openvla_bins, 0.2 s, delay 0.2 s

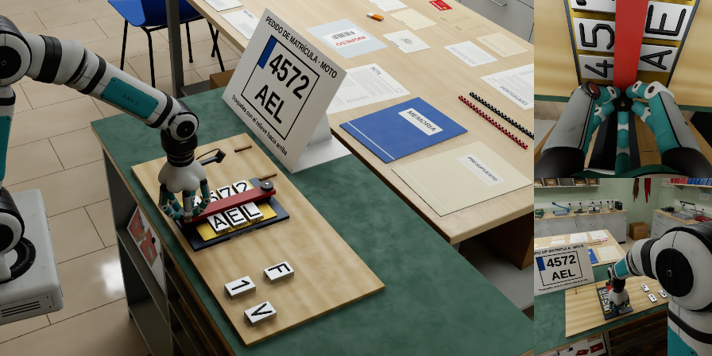R -190 76 1638, -1 78 62, -35 58 -74, 25, tips 0 -21 146, 21 -7 146, 12 16 145, -12 17 146, -20 -6 146. Base. Camera 1990, 1 -79 -62

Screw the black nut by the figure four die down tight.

128 128 128 128 135 133 17 128 128 128 128 128 128 128 128 128 128 128 128 128 128 128 128 128 128
